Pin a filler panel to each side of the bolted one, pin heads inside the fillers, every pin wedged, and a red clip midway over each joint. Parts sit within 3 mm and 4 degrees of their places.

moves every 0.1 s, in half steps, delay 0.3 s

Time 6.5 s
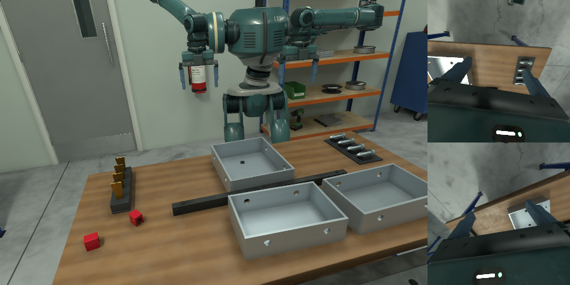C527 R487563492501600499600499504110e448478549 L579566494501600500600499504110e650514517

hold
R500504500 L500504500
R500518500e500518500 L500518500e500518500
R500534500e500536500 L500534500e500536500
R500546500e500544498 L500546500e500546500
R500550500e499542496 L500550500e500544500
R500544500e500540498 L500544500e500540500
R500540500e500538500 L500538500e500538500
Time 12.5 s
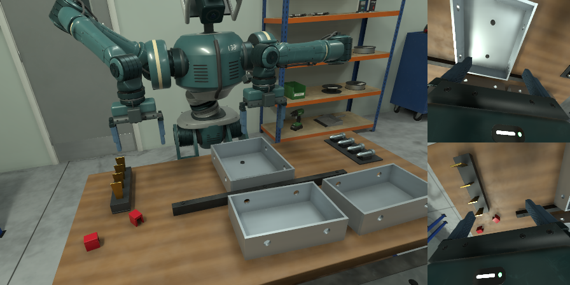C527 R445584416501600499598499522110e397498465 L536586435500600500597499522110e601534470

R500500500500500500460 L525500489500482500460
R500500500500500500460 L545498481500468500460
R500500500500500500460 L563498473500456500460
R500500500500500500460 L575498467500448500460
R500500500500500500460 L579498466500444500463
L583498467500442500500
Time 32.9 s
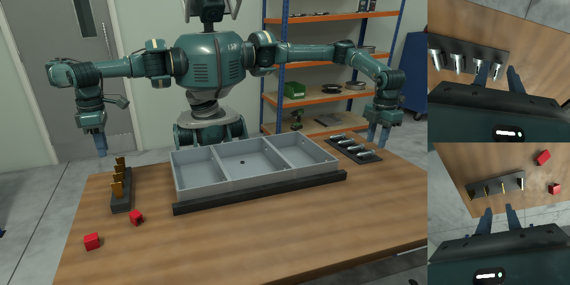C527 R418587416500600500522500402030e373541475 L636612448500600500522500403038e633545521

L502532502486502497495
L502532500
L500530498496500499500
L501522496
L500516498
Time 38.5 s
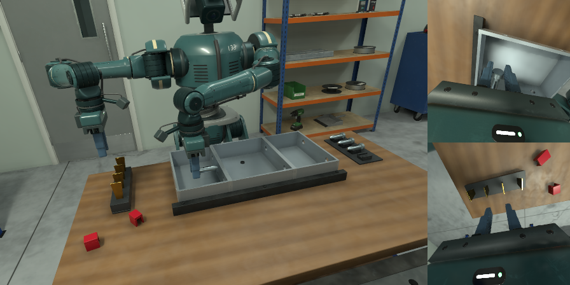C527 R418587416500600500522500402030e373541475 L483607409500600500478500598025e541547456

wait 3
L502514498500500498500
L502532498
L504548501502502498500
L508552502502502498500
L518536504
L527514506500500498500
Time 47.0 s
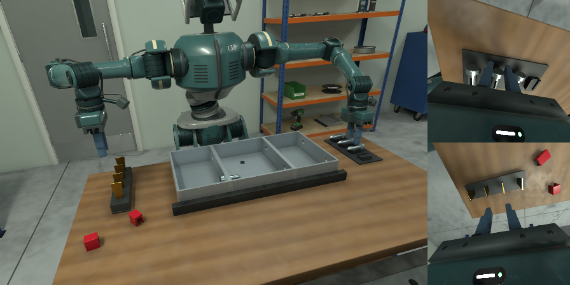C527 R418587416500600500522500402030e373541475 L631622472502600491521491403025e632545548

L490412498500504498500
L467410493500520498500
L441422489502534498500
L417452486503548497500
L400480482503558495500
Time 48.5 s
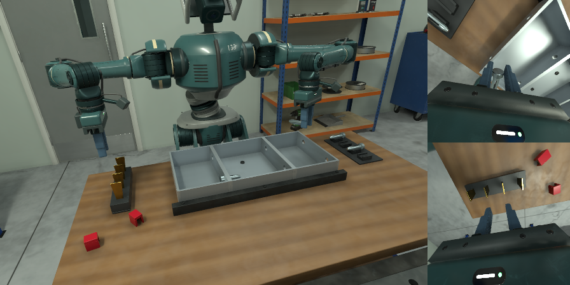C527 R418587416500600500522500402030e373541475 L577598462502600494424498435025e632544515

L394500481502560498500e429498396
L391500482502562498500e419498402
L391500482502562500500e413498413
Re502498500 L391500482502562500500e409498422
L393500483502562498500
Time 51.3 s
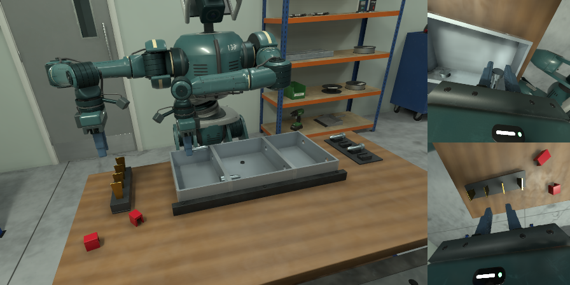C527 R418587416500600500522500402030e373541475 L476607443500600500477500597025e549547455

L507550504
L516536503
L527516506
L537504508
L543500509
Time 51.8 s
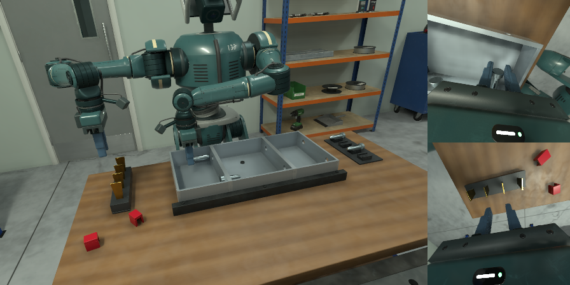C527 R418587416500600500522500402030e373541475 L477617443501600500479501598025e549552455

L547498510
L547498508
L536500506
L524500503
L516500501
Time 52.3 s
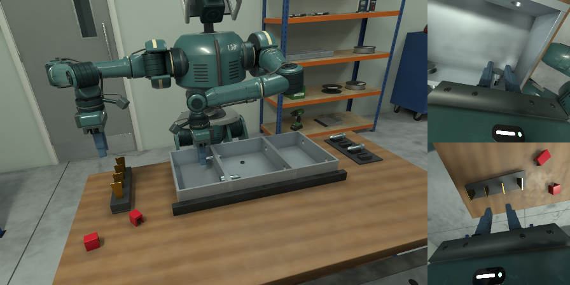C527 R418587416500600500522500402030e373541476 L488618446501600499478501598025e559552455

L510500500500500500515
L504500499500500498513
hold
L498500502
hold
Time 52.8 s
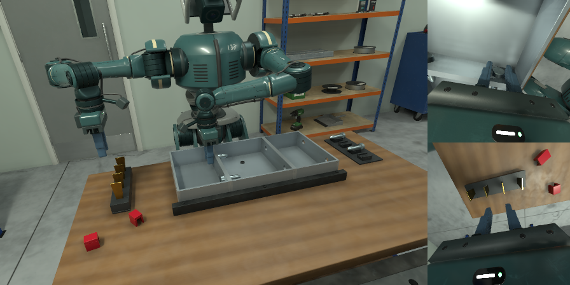C527 R418587416500600500522500402030e373541476 L493618447501600500478501598033e566552455

hold
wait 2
L496486499
R502502500 L494468499
R504514501 L490440498
R514526503 L496420501
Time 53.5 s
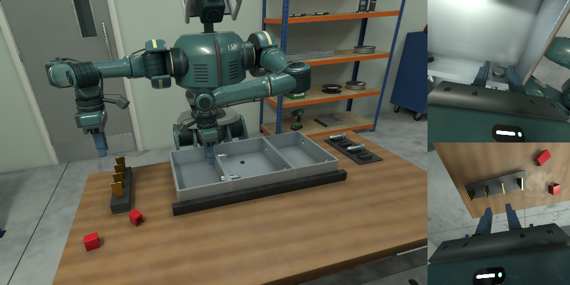C527 R418587416500600500522500402030e373541475 L493618447502600500479501598038e565552455

R543528508 L529430508
R576524511 L568454517
R595514513 L593476523
R603504515500500500477 L599494526
R605500515 L603500527500500500500
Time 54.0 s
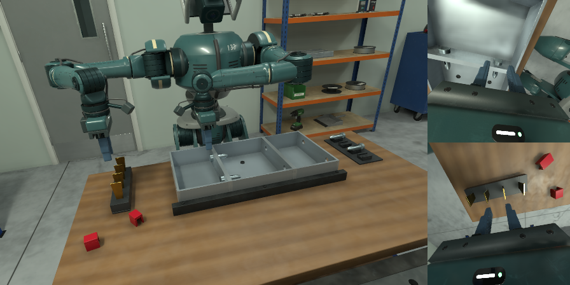C527 R424592417500600500522500402030e375541471 L496601448502600499479501598038e572542456

R606500513500498498500 L605502527
R606500513 L605502527
R599506514 L603502527
R579532511 L605502527
R554558508 L603502527
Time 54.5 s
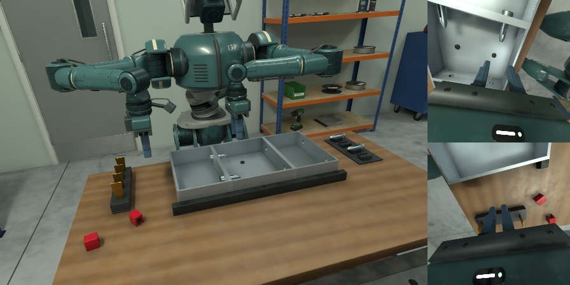C527 R453593421500600500523500403004e388540453 L524599456501600499478501598038e600542468

R527562506e522516482 L603500527
R508554502 L605500527
R500536500 L603500527
R498526502 L603500527
R498514500 L605500527502500500500
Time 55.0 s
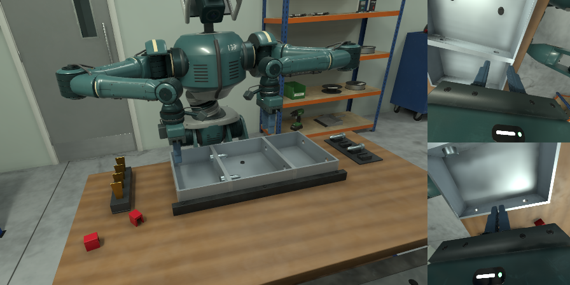C527 R469603423499600500523500403004e397542444 L549599463501600499478501598038e619543487

R500508500 L605502527
L603502527
L603500527
L605498527
L603500527
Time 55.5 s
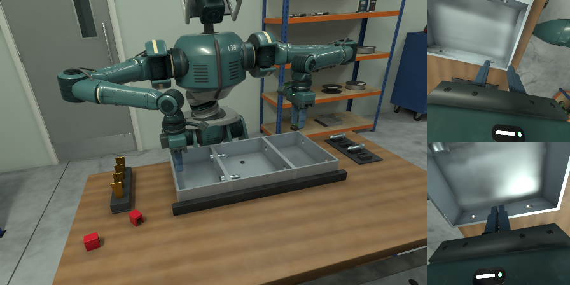C527 R469610423500600500523500403004e398545444 L580599472500600500478500598038e633544527

L603500527
L603502527500498500500
L595514525
L586530521
L559542513
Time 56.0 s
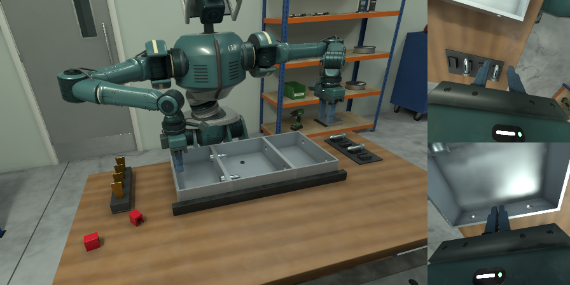C527 R469610423500600500523500403004e398545444 L609599479500600500478500598038e631543552

L529546506
L510536502
L502524500
L500514500
L500508500
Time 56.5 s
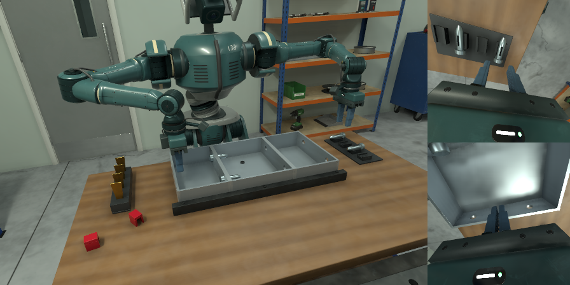C527 R469610423500600500523500403004e398545444 L625608484499600501478499597038e629543557

hold
hold
hold
hold
hold
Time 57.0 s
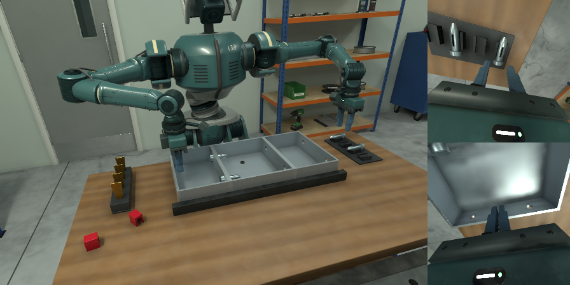C527 R469610423500600500523500403004e398545444 L625611484500600500478500597038e629543557

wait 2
R496500499
R494500499
R492500498
R492500498
R494500499
R494500499
hold
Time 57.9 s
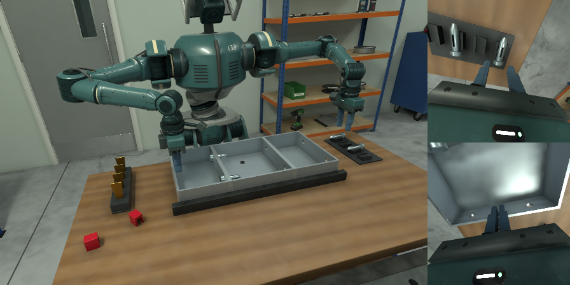C527 R468610423500600500523500403004e397545445 L625611484500600500478500597038e629543557

hold
hold
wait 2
R500500500 L502504500496500499500
R504500501 L508510502492502498500
L513522505488502497500
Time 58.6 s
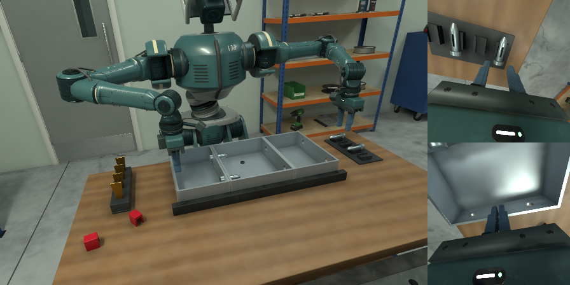C527 R467610423500600500523500403004e396545445 L625611484500600500478500597038e629543557

L514530503486500497495
L510532500490500498500
L504530499
L500522498
L500516498
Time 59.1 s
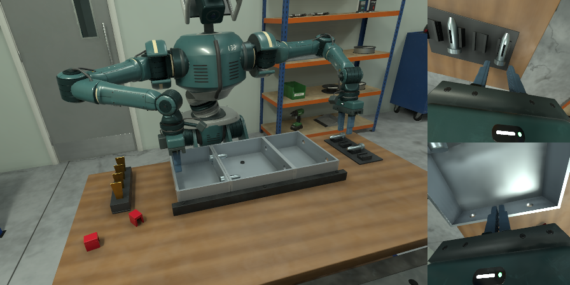C527 R468610423500600500523500403004e397545445 L628617485502600491479509597033e628542561

L500510498
L500504500500500500481
L500502500
L500502500
hold
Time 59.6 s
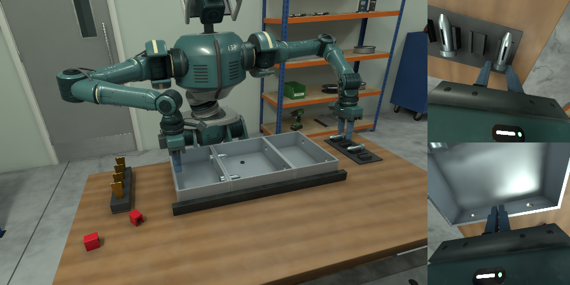C527 R468610423500600500523500403004e397545445 L628621484502600491479509597026e628542560

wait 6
R500486498 L500488500
R500468498 L498470500
R498442502 L492442498
R487428503 L481422494
R457440511 L456426486502500500500
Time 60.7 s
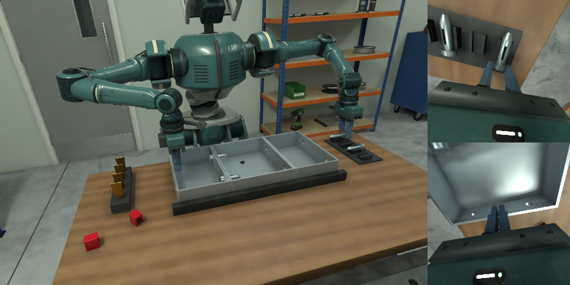C527 R468606423500600500523500403004e396544445 L628619484502600491479509597025e628542560

R424468520500500500520 L429444478504500501500
R405488524 L410468472506500501500
R400496525 L403488468
R402500526 L401500468504500501500
R402502528 L401500468506500501500
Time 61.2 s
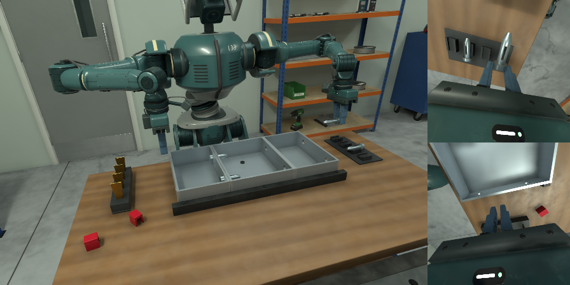C527 R456594426500600500523500403013e388540453 L616603480502600492479508597025e629542559

R402502526 L401500468505500503500
R409502523 L401500468503500503500e502510390
R426504519 L402500470504498501500e492506386
R448508515 L408500472504498501500e485504390
R467514509 L425506477503500503500
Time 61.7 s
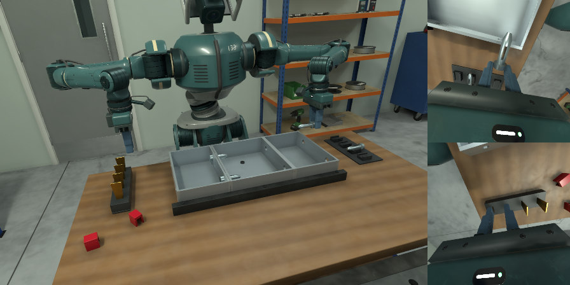C527 R426594433501600500523499403024e370543484 L586602470501600497478503598025e633546529

R483514504 L447510482
R491510502 L468514489502500502500
R498508502 L483516494
R500504500 L494512499
L498508500
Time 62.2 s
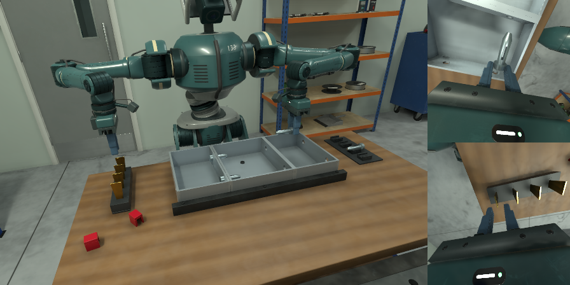C527 R417597436501600500523500403024e368544492 L568604464500600500478500598025e629548507

hold
hold
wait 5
R507512504502502500500 L500514500
R512524509502502502489 L500530500498498500500
R510532508500502502500 L498546502
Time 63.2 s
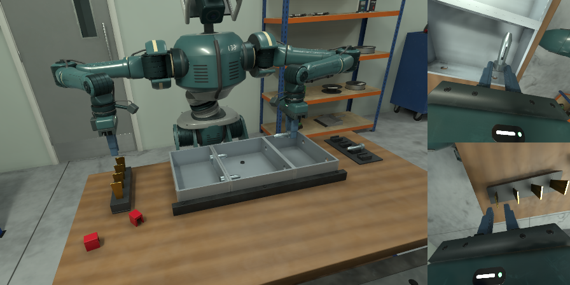C527 R417598436500600500523500403024e368544492 L567606464500600500478500598025e629549506

R505536505 L492550500498500500500
R503532503 L482536498
R502522500 L473516494
R500512500 L465502492
R500508500500500500487 L459498491
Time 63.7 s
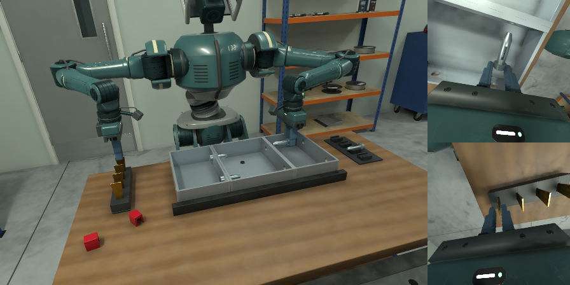C527 R419605437499600500521500402013e368544491 L566616464501600499477501597025e628554504

L453500490
R500502500 L451500489
R498502500 L463500492
L475500494
L486500497
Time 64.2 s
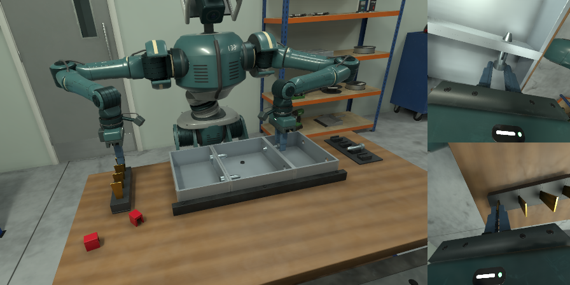C527 R420608437499600500521500402003e368544491 L557618462501600499477501597025e623556495

L486500497500500502515
L495500497500500500513
hold
hold
hold
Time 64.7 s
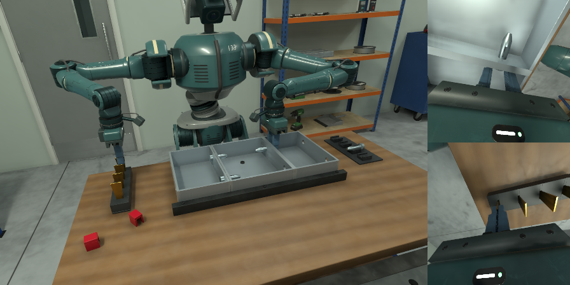C527 R420608437499600500521500402002e368544491 L550618460501600499477501597030e619558489

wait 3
R500488500 L506488501
R500470500 L516470503
R500440500 L534448505
R504418501 L552436507e535456547
R522410503 L575444504
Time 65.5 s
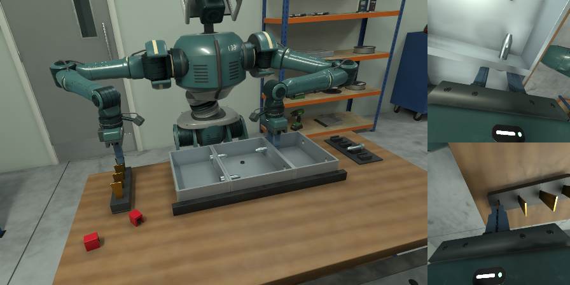C527 R419607437499600500521500402002e368544491 L551617460501600499477501597038e619557489

R544418504 L592462502
R572448508500500502500 L603482498
R594478510499500504500 L606494495
R602494512 L606500493
R604500513500500502500e553474401 L606502495
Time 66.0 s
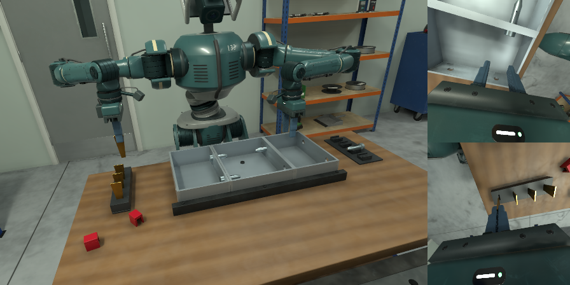C527 R424586438499600500521500402002e369543487 L567603461501600499477501597038e628548505

R604500513500500502500e565466400 L606500495
R604500513500498502500e577468402 L606500495500500500500
R604502513500498502500 L606500495
R604500513500500502500 L606500495
R604500513500500502500 L602506494
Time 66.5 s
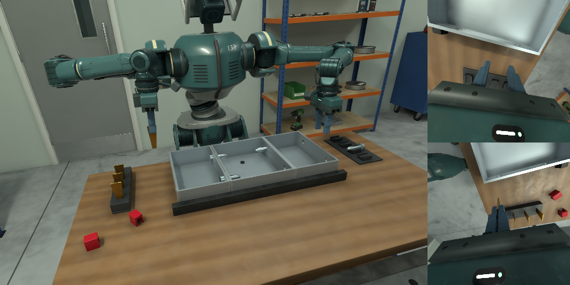C527 R455583442495600499521500402002e386536455 L599602460500600499477501597038e633546528

R602500512500500502500 L595514496
R600502512500500502500e610480448 L568526497502502498500
R594506512 L539536498
R572516510498498502500 L519532498
R548524506 L506522499
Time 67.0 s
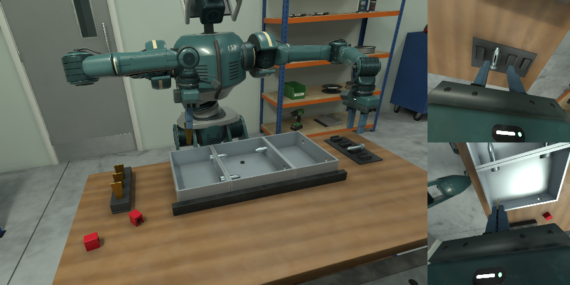C527 R480584445492600499522501402002e410532437 L625604460500600500477500597038e633546534

R524524503 L500514498498500500500
R510520502 L500508500
R502514500 L500504500
R500508500
hold
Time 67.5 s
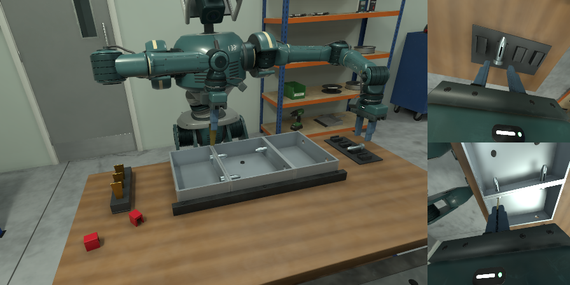C527 R498589448490599498522500403002e430532431 L631611459500600500478500598038e633547533

hold
R500500500
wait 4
R510506502 L504504501504500501500
R519512506498500502500 L508510500508500502500
R521518507 L513520499514500503500
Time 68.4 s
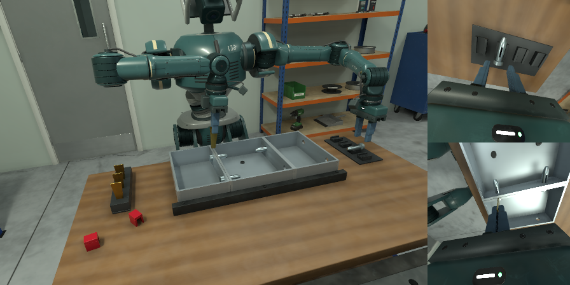C527 R498590448490600498523500403002e430532431 L631611459500600500478500598038e633547533

R517522506498502502500 L514528501518500504495e499504467
R509522504 L508532502512502503500e498504473
R502516500 L503530503e499506487
R500510500 L501524504500500500500e500504500
R500506500 L500518502
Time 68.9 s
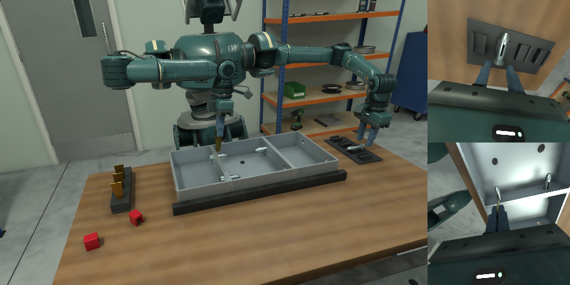C527 R502595449489599496522498402002e436534430 L633616459498599511478489597033e633548528

R500502500 L500510500
L500506500500500500481
L500504500
hold
L500502500
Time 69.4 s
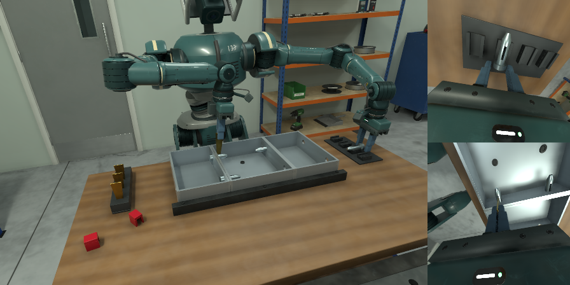C527 R502597449489599496522498402002e437535429 L633621460497599511479488597032e633549526

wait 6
R500502500
R500504500
R500504500
R500506500
R500506500
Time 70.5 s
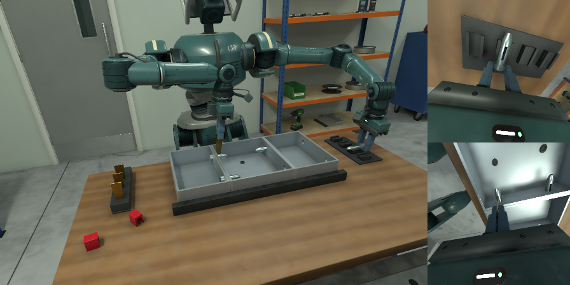C527 R502597449489599496522498402002e437536429 L633622460497599511479488597025e633549526

R500506500
R500508498
R498508498
R498510500
R500510500
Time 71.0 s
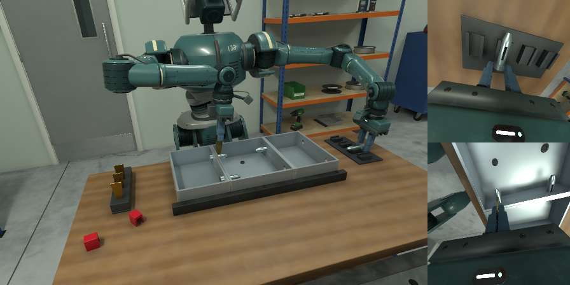C527 R502599449489599496522498402002e437536429 L633622460497599511479488597025e633549526

R500510500
R500512500
R500510498502500500500
R500504498506500501500
R501498496510500502500
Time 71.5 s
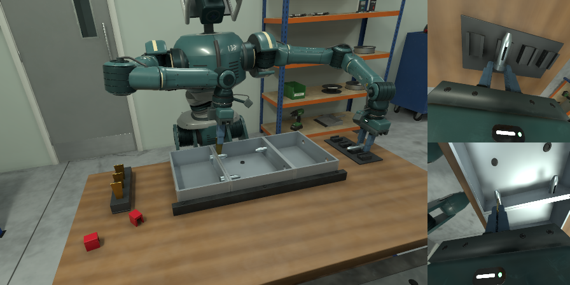C527 R502602449489599496522498402002e437538429 L633622460497599511479488597025e633549526

R501498494510500502500
R501498496508500502500
hold
R500500500498500500500
R499500504490500498500
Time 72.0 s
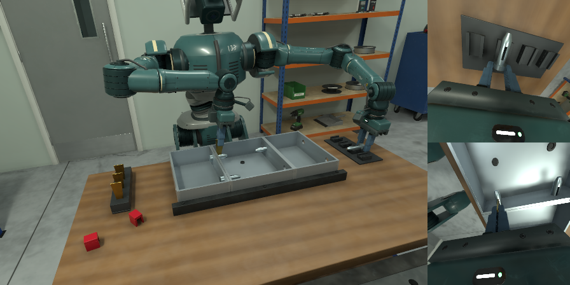C527 R502602448488599503522506403002e436539429 L633622460497599511479488597025e633549526

R499502504490500498500
R500506502
R500510500
R500510500
R500510500
